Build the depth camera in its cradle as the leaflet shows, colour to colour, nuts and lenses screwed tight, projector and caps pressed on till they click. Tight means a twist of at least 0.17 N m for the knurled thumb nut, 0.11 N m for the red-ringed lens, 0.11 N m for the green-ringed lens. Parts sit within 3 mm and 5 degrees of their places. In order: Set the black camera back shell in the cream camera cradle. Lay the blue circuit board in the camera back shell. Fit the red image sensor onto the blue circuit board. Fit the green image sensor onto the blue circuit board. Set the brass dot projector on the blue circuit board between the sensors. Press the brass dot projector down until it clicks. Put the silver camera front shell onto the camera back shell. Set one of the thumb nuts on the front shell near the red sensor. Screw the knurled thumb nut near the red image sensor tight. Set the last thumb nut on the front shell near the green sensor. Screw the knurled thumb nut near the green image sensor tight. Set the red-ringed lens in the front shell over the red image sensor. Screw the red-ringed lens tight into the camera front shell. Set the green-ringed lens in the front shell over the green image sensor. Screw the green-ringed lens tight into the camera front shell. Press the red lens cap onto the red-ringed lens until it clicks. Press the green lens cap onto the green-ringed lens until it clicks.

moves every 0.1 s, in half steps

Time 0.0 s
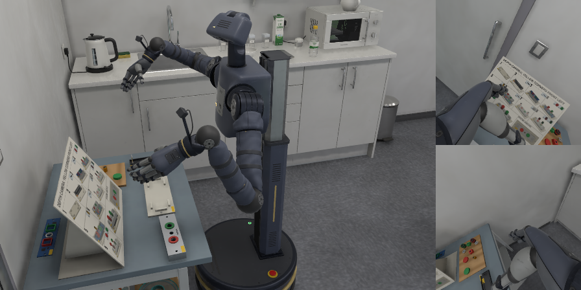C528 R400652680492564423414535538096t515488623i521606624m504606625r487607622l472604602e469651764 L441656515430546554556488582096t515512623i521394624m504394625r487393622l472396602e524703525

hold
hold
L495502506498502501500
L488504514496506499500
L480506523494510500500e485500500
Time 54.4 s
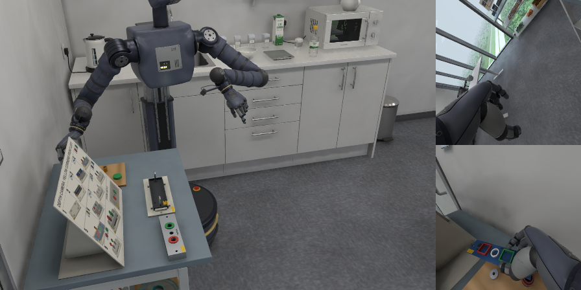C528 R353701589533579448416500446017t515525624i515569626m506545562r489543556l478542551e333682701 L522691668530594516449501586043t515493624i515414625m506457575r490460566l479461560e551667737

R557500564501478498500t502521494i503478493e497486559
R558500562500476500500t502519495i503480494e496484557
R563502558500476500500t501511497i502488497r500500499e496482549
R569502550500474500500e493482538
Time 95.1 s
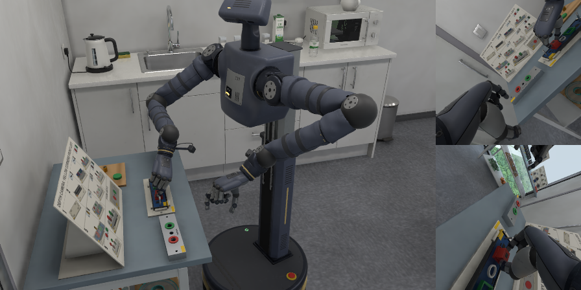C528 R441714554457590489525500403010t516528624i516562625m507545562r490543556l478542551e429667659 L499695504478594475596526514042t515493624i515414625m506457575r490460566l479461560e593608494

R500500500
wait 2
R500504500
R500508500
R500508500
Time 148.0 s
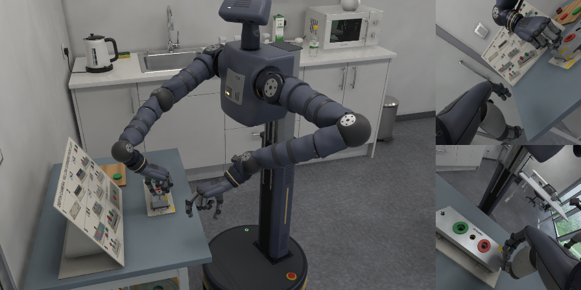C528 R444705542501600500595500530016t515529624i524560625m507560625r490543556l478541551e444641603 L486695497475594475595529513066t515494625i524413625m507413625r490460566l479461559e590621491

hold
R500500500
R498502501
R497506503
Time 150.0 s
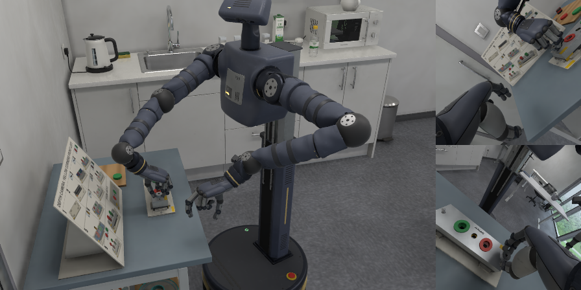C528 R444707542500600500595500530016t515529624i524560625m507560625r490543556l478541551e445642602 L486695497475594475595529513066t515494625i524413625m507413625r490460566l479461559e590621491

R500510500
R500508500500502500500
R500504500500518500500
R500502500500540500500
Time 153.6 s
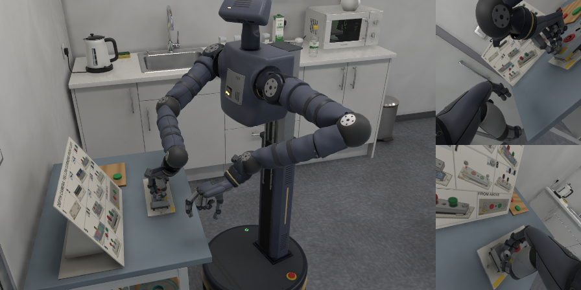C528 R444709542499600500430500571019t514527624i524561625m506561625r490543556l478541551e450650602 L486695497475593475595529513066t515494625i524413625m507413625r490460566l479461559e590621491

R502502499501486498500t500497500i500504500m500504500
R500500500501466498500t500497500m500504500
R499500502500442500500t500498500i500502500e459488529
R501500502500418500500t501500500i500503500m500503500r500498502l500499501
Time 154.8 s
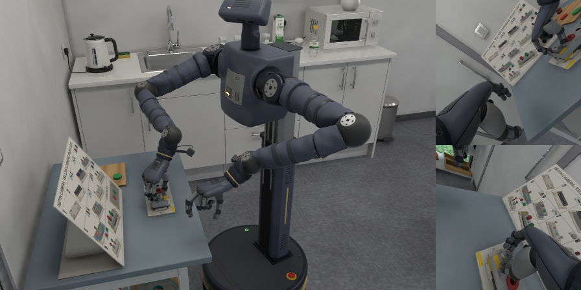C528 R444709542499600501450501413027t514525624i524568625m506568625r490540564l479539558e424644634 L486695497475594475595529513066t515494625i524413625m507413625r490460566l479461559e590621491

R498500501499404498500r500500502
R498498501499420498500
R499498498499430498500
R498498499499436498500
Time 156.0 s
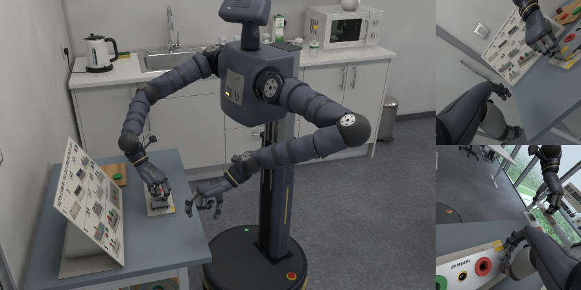C528 R444709542500600500586500448027t514525624i524568625m506568625r490540566l478539560e426645630 L486695497475594475595529513066t515494625i524413625m507413625r490460566l479461559e590621491

R502500499500470500500
hold
hold
Rt501501500i500499500m500499500
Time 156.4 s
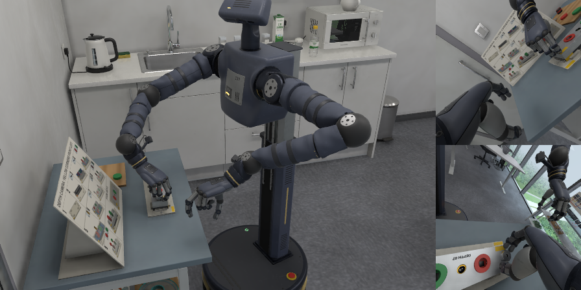C528 R444709542500600500590500455027t514525624i524568625m506568625r490540566l478539560e428646626 L486695497475594475595529513066t515494625i524413625m507413625r490460566l479461559e590621491

R500500500501502502500t501505500i500496500m500496500
R500500500501504502500
R498500501500506500500t500504500i500496500m500496500
R500500500499510498500t500499500i500496500m500496500
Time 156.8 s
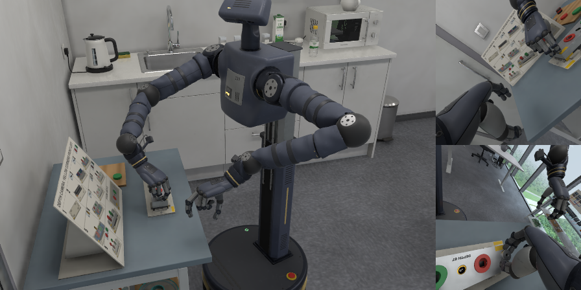C528 R444709542500600500588500453020t515528624i524564625m506564625r490540566l478539560e427646627 L486695497475594475595529513066t515494625i524413625m507413625r490460566l479461559e590621491

R500500500500516500500t500498500i500496500m500496500
R500500500500534500500i500495500m500496500
R500500500500554500500i500501500m500496500e477488542
R499500502500566500500i500501500m500496500
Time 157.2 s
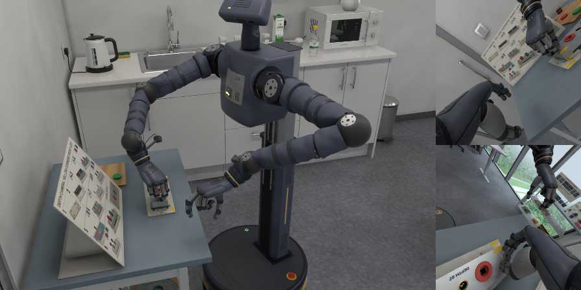C528 R444709542500600501570501428019t515526625i524561625m506560625r490540566l478539560e425645633 L486695496475594475595529513066t515494625i524413625m507413625r490460566l479461559e590621491

R499498502498570501500t501505499i499498499m500499499
R501500502498572501500t501512497i499493498m500496497r500500498l501500498e483486534
R500500500500570500500t502519495i498490497m500492496r500500497e495514533
R500500500499570498500t502520494i499490497m499490495l501500497e506540525
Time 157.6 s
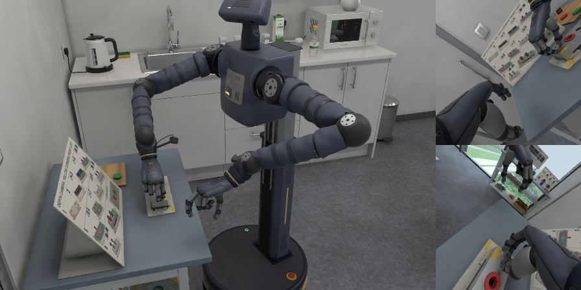C528 R444709542500600500525500403016t514529624i523559625m507560625r490540564l479539558e421643640 L486695497475594475595529513066t515494625i524413625m507413625r490460566l479461559e590621491

R500500500500574500500r500500497
R500500500500582500500r500500497l501500497
R500500500500588500500m500490496
R500500500500594500500t505518494r500500497l500500498
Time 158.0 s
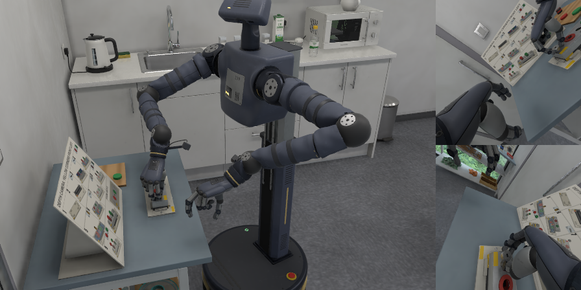C528 R444709542501600500465500406014t513530624i525558625m506559625r490540560l479539555e424652642 L486695497475594475595529513066t515494625i524413625m507413625r490460566l479461559e590621491

R500500500501598502500l500500498
R500500500501600502500
R500500500502600501500r500501498l500501498e550532431
R500500500502602499500
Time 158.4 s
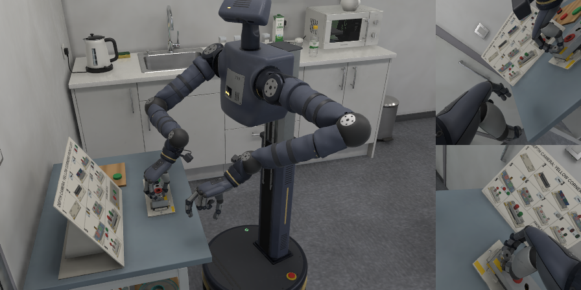C528 R443709542500600499412500453014t514530624i525559625m506559625r490540558l479540553e433661632 L486695497475594475595529513066t515494625i524413625m507413625r490460566l479461559e590621491

R502500499502602499500e553506419
R502500501502600499500r499501499l500501499e539472413
R502500499504600501500e532448413
R502500499504600501500i497490496m500491496r500501499l500501499e537444414
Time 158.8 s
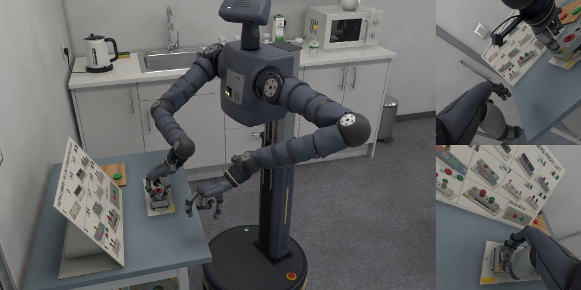C528 R443709542500600499403500525014t514530624i525558625m506559625r490541557l478541552e442658615 L486695497475594475595529513066t515494625i524413625m507413625r490460566l479461559e590621491

R502500499502596499500e541452427
R502500499502582499500e540466444
R502498499502562499500r500502499e532474461
R502498499501532498500
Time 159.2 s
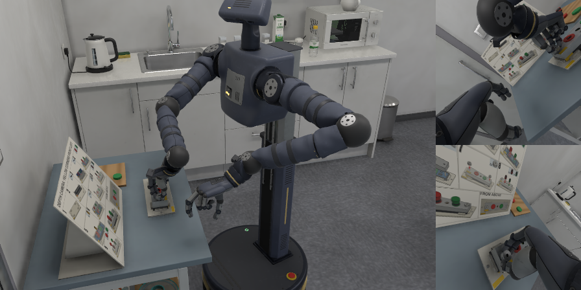C528 R443709542499600499428500569014t514530624i524558625m506559625r490542556l478541551e449650603 L486695497475594475595529513066t515494625i524413625m507413625r490460566l479461559e590621491

R502500499501510498500
hold
Rt506519494
Rt504513497i498493498m500494498
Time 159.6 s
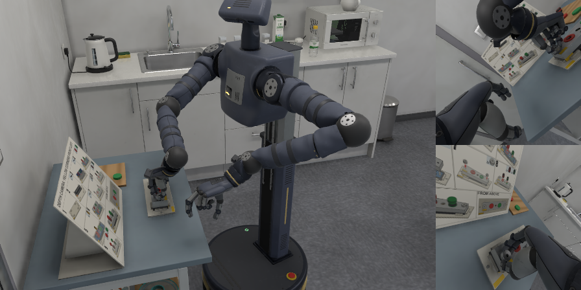C528 R444709543500600500431500572014t514530624i524559625m506559625r490543556l478541551e450650602 L486695497475594475595529513066t515494625i524413625m507413625r490460566l479461559e590621491

Rt501504499i500498499m500498499
R502500499500498500500t499499500i500501500m500501500
R502500499500496500500t500498500i500502500m500502500
R500500500501490498500t500497500i500503500m500503500
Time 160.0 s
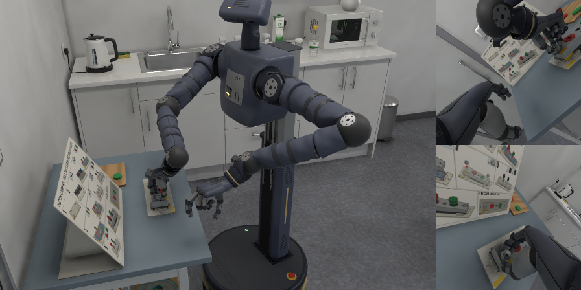C528 R444709542499600500429500570019t514528624i524561625m506562625r490543556l478541551e450650602 L486695497475594475595529513066t515494625i524413625m507413625r490460566l479461559e590621491

R500500500501472498500t500496500i500503500m500504500
R500500500500450500500t500498500i500503500
R500500500500424500500i500503500m500503500e451484538
R499500502500406500500i500504500m500503500r500499502l501498503e442490551
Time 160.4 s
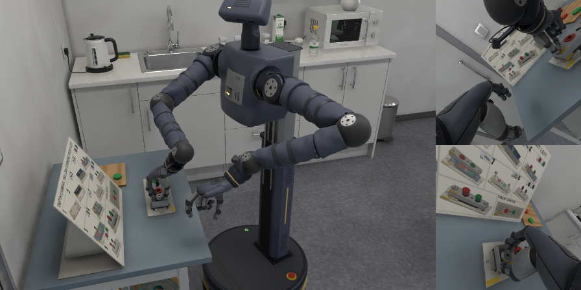C528 R444709542500600500406500533025t514525624i524565625m506566625r490543556l478541551e443648607 L486695496475594475595529513066t515494625i524413625m507413625r490460566l479461559e590621491

R501500502500400500500t501500500r500498506l501498505e445514569
R500500500500398500500r500498504l500499504e450526578
R500498500500398500500r500498506l500499502
R500500500500398500500r500499505l500500502
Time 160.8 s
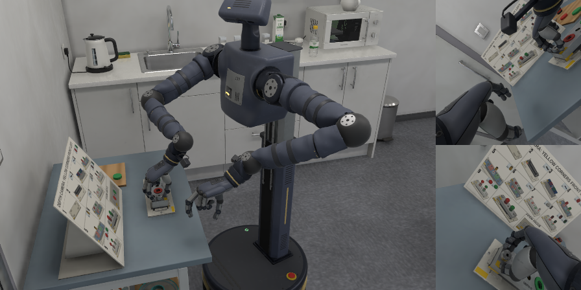C528 R444709542499600500409500459027t514525624i524568625m506568625r490540562l478539556e432650622 L486695497475594475595529513066t515494625i524413625m507413625r490460566l479461559e590621491

R500500500499398498500
R500500500499398498500t501500501l500500502e456464568
R500500500499400498500r500500501l500500502
R498500501499402498500e470452540
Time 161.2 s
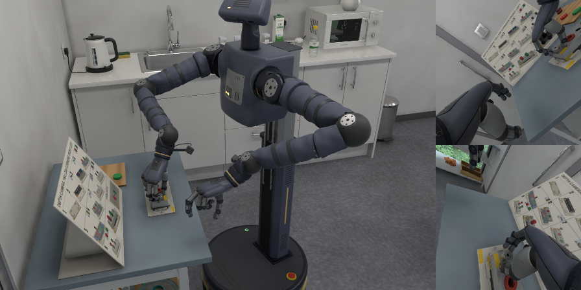C528 R444709542500600501462501408028t515525625i524568625m506568625r490540565l478539558e423643636 L486695497475594475595529513066t515494625i524413625m507413625r490460566l479461559e590621491

R498500501499414498500l500500502
R498498499499428498500
R499498498499436498500
R498498499499440498500l501500500
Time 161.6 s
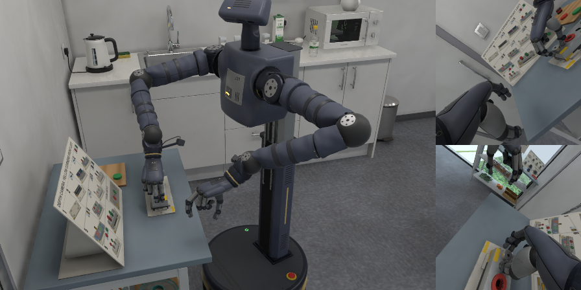C528 R444709542499600501515501401028t515525625i524568625m506568625r490540566l478539560e420633638 L486695497475594475595529513066t515494625i524413625m507413625r490460566l479461559e590621491

R495498497499442498500
R498498499498444501500
R499498498498438501500e513554496
R500500500500428500500e525574486
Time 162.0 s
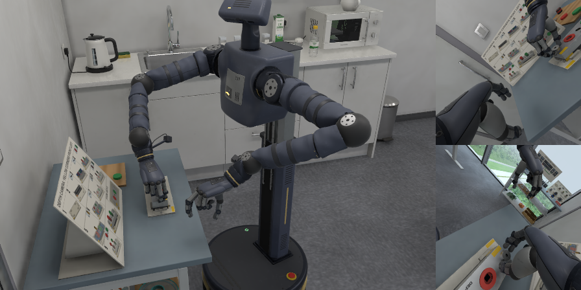C528 R444709542499600500556500417028t515525625i524568625m506568625r490540566l479539559e421637637 L486695497475593475595529513066t515494625i524413625m507413625r490460566l479461559e590621491

R501502502499422498500
R502502501500426500500
R502500499500438500500
R500498500500464500500
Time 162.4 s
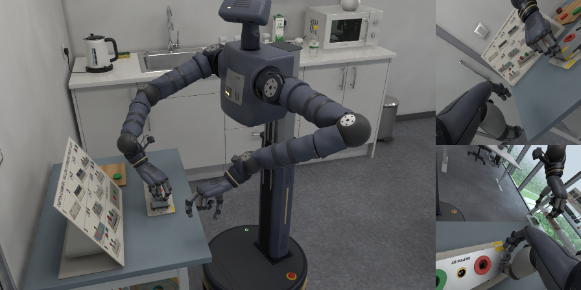C528 R444709542501600500588499453028t515525625i524568625m506568625r490540566l479539559e427646628 L486695496475594475595529513066t515494625i524413625m507413625r490460566l479461559e590621491

R500500500500486500500
hold
hold
R498500501501502502500t500505500i499497500m500497500
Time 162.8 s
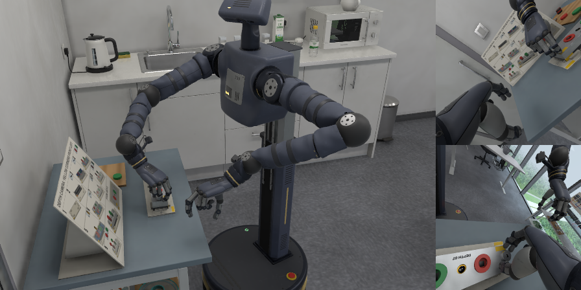C528 R444709542500600500590500456027t515525625i524568625m506568625r490540566l479539559e428646626 L486695497475594475595529513066t515494625i524413625m507413625r490460566l479461559e590621491

R498500501501504502500t500506500i499495500m500495500
R500500500500504500500t500506500m500495500
R500498500500504500500t500501499i500495500m500495500
R502498499500508500500i500495500m500495500
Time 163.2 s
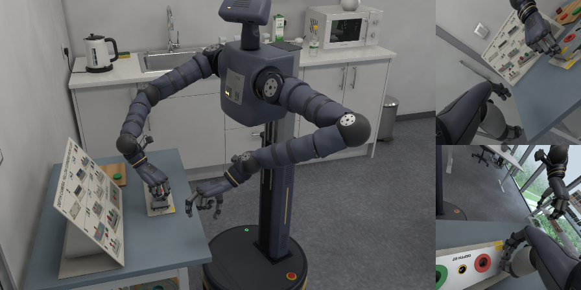C528 R444709542500600500588500453019t515528625i524562626m506562626r490540566l479539559e428645627 L485695497475594475595529513066t515494625i524413625m507413625r490460566l479461559e590621491

R502500499500516500500i501500500m500495500
R500500500500536500500t500510498i500498499m500498498
R498500501500556500500t501519495i499496498m500496497r500500497l500500498e476490545
R499500502500566500500t502521494i498493497m500495496
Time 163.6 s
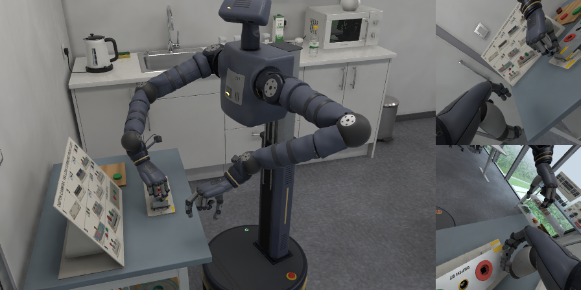C528 R444709542500600501570501428016t514531624i524562625m506561625r491540564l479539558e425645633 L486695497475594475595529513066t515494625i524413625m507413625r490460566l479461559e590621491

R500498500498570501500i498492497m500494497l501500497
R502500499498570501500t504517495m500493497r500500497e484486536
R502498499499570498500i499491497l501500498e495514533
R502500499499572498500t504519494i498490497m500492497r499500497l500500498e506540527
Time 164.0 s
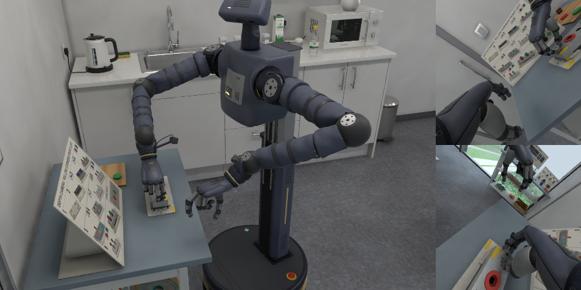C528 R444709542500600500525500403015t514531624i524561625m506561625r491540561l480539556e421643641 L486695496475594475595529513066t515494625i524413625m507413625r490460566l479461559e590621491

R502500499500576500500t504520494r499500497l500500498
R500498500500580500500t505520494l500500498
R499500498500586500500r500501497l500501498
R499500498500594500500
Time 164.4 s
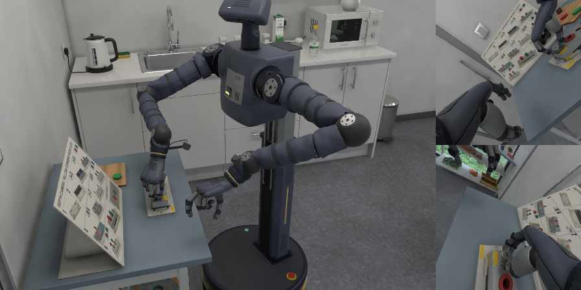C528 R444709542500600500466500406015t514531624i524561625m506560625r490540558l479540553e424652642 L486695497475594475595529513066t515494625i524413625m507413625r490460566l479461559e590621491

R499500498500600500500
R499500496501602502500r500501499l500501499e544540439
R499500496502602501500
R499500498502602501500
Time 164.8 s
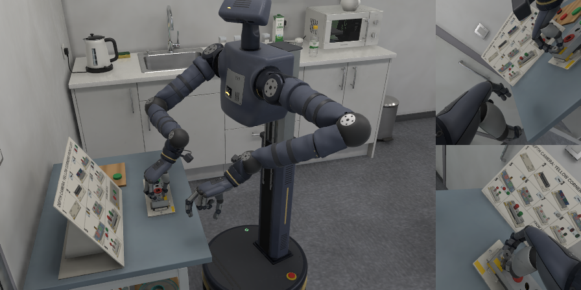C528 R444709542500600499411500454015t514531624i523561625m506560625r490541557l478541552e433661631 L486695497475594475595529513066t515494625i524413625m507413625r490460566l479461559e590621491

R500500500502600499500t506521493r500501499l500501499e553508419
R502500499502600499500e539470413
R500500500502602499500e532446411
R500500500504602501500e537442414
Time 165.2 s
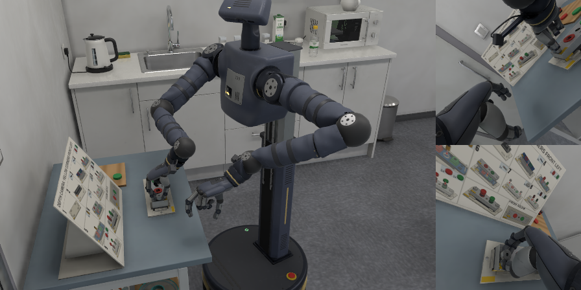C528 R444709542500600498403501525015t514531624i523561625m506560625r490542556l478542551e442658615 L486694497475593475595529513066t515494625i524413625m507413625r490460566l479461559e590621491

R500500500504598501500e542452425
R500500500502582499500e540468444
R498498501502560499500e532478461
R498498501502534499500
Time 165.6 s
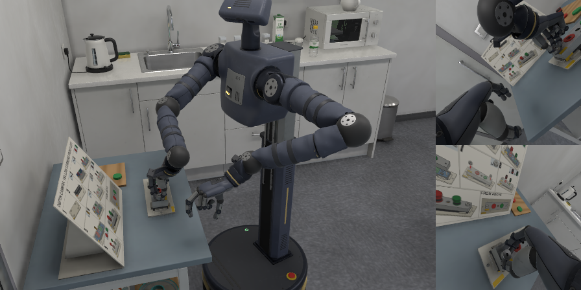C528 R444709542499600499429500571015t514531624i524561625m506561625r490542556l478542551e449650603 L486695497475593475595529513066t515494625i524413625m507413625r490460566l479461559e590621491

Rt507520493m499492496r499501500
hold
hold
Rt505514496i499493498m500494498
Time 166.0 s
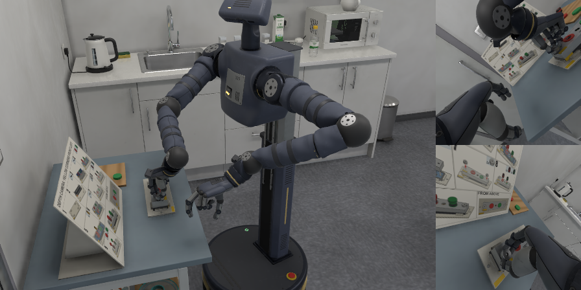C528 R444709542499600499431500572015t515532624i523562625m505560624r490543556l478542551e450650602 L486695497475594475595529513066t515494625i524413625m507413625r490460566l479461559e590621491

R498500501501498498500t501504499i500498499m500499499
R498500501501496498500t499499500i500501500m500501500
R499500502502492499500t499498500i500502500m500502500
R501500502502474499500t500497500i500503500m500503500
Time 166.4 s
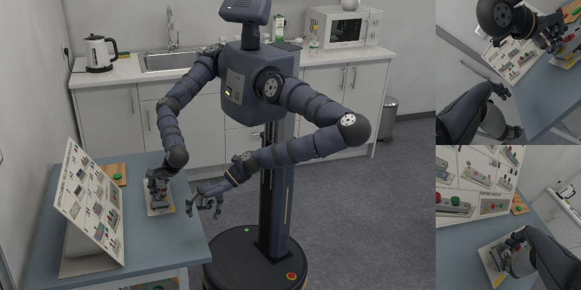C528 R444709542499600499427500568020t514529624i524564625m505563625r490543556l478542551e450650602 L486695497475594475595529513066t515494625i524413625m507413625r490460566l479461559e590621491

R500502500502452499500t500496500i500504500m501505500r500499500
R500500500502426499500t501496500m501505500r500500503l500500503e452482535
R499500502502408499500t501498500r500498506l501498505e442486549
R501500504502400499500r500499504l501498506e442504565
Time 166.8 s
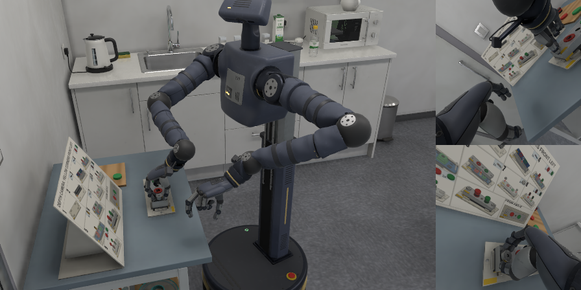C528 R444709542500600500401500517028t515525624i524567625m506568625r490541560l478541555e441648610 L486695497475594475595529513066t515494625i524413625m507413625r490460566l479461559e590621491

R501500502501398498500r501497504l500499503e448520576
R500500500499398498500r501498503l500500502e451514580
R500500500500400500500r500499503l500500502
R501500502500400500500r500501503l501499503
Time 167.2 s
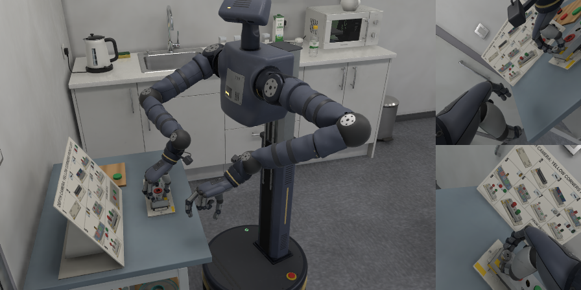C528 R444709542500600501417500445028t515525624i524568625m506568625r490539564l478540558e430649626 L486695497475594475595529513066t515494625i524413625m507413625r490460566l479461559e590621491

R500500500499398498500r500500502l500500501e454464568
R500500500499398498500r500501502l500499501
R500500500498400499500e469450543
R498500501499414498500l501499501
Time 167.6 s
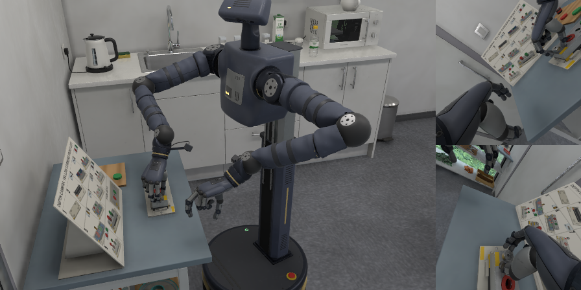C528 R444710542499600501477500403028t515525624i524568625m506568625r490540566l478539560e421641637 L486694497475594475595529513066t515494625i524413625m507413625r490460566l479461559e590621491

R496498499499428498500
R499498498499434498500
R498498499499438498500
R498498499499442498500
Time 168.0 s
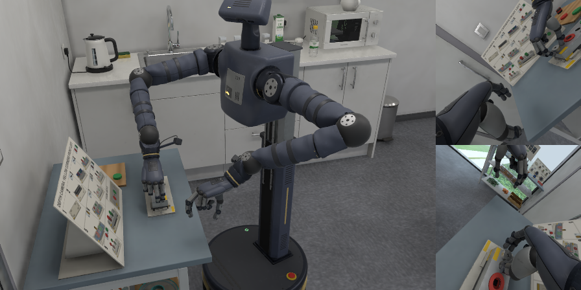C528 R444709542499600501525501403028t515525624i524568625m506568625r490540566l479539560e419632637 L486695496475594475595529513066t515494625i524413625m507413625r490460566l479461559e590621491

R498500499499444498500
R499500498500440500500e513558496
R500500500500430500500e524580489
R501500502500422500500
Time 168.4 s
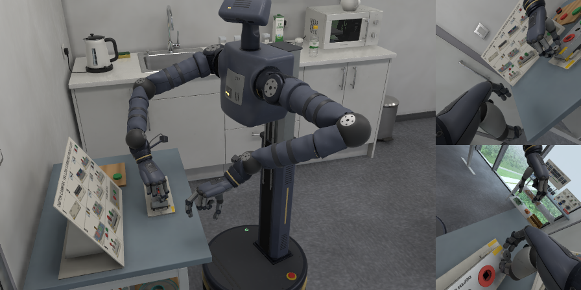C528 R444709542500600500566500425028t515525624i524568625m506568625r490540566l479539560e422642636 L486695497475594475595529513066t515494625i524413625m507413625r490460566l479461559e590621491

R501500502500426500500
R502500499500436500500
R502500499500460500500
hold
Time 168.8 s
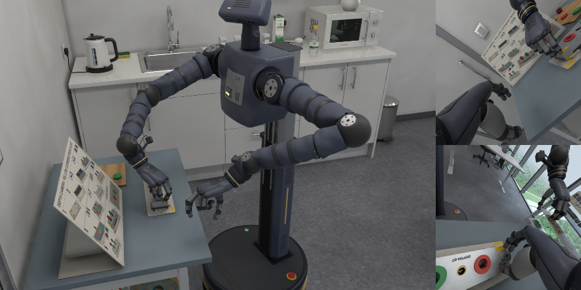C528 R444709542500600500589500455028t515525624i524568625m506568625r490540566l479539560e428646627 L486695496475594475595529513066t515494625i524413625m507413625r490460566l479461559e590621491

R498500501500498500500
hold
hold
Rt500503500i500497500m500498500
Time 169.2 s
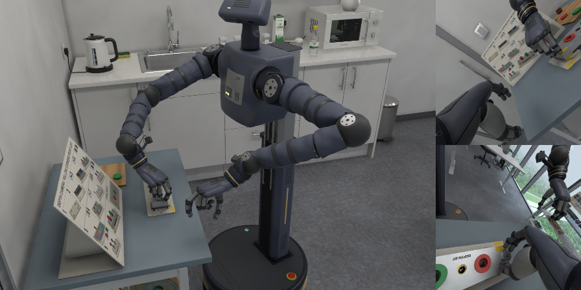C528 R444709542500600500590500455028t515525624i524568625m506568625r490540566l479539560e428646626 L486695497475594475595529513066t515494625i524413625m507413625r490460566l479461559e590621491

R500500500501502502500t500505500i500495500m500496500
R498500501500504500500i500495500m500496500
R498500501500506500500t500499500i500495500m500496500
R500500500500510500500i500495500m500496500
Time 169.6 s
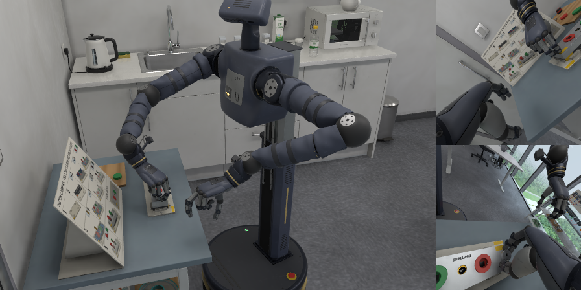C528 R444709542500600500588500452021t515527625i524562626m506564625r490540566l479539560e428646627 L486695497475594475595529513066t515494625i524413625m507413625r490460566l479461559e590621491

R502500499500516500500i500494500m500496501
R500500500500534500500i500499500m500496501
R498500501498554501500m500495500e476488545
R499500502498566501500m500494499
